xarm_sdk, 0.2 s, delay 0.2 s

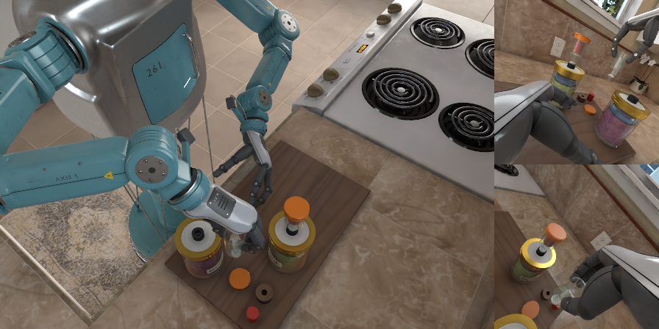R 513 -307 225, 0 0 -100, 98 17 0, 29, tips 15 26 124, 21 69 125, 4 70 125. L 415 -150 95, -17 -89 -42, -98 19 0, 96, tips 15 12 123, 21 -101 126, 4 -106 125. Base. Camera 674 -535 810, -30 51 -80, 86 51 -1
right.set_servo_cartesian([512.8, -306.6, 224.7, 179.8, 0.2, 100.1])
right.set_gripper_position(255)
right.move_thumb(15.5, 25.6, 124.0)
right.move_index(21.1, 68.8, 124.9)
right.move_middle(4.4, 70.0, 124.8)
left.set_servo_cartesian([414.7, -149.8, 95.5, -180.0, -65.1, -101.1])
left.set_gripper_position(850)
left.move_thumb(15.3, 12.2, 123.0)
left.move_index(21.3, -101.3, 125.6)
left.move_middle(4.3, -106.1, 125.1)
base.move(0.0, 0.0, 0.0)

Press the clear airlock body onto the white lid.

right.set_servo_cartesian([434.3, -305.6, 251.3, 179.9, 0.2, 117.1])
right.set_gripper_position(126)
right.move_thumb(18.6, 60.1, 109.8)
right.move_index(20.1, 44.6, 116.0)
right.move_middle(4.9, 55.7, 119.8)
left.set_servo_cartesian([414.8, -149.6, 95.2, -180.0, -65.1, -101.0])
left.move_thumb(15.5, 11.5, 123.7)
left.move_index(21.4, -105.4, 124.9)
left.move_middle(4.4, -105.9, 125.9)
base.move(-0.1, 0.2, 0.0)
